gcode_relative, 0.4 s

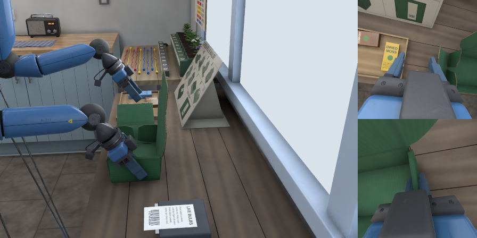R 499 -116 890, 55 1 -83, 1 -100 0, 13. L 487 279 991, 57 0 -82, 1 -100 1, 65. Base. Camera 535 -982 1447, 8 91 -41, 100 -9 -1

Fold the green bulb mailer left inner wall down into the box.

T1 G91 G1 X0.0 Y0.0 Z0.0 A0.0 B0.0 C0.0 S4.0
T2 G91 G1 X0.7 Y-43.8 Z-3.9
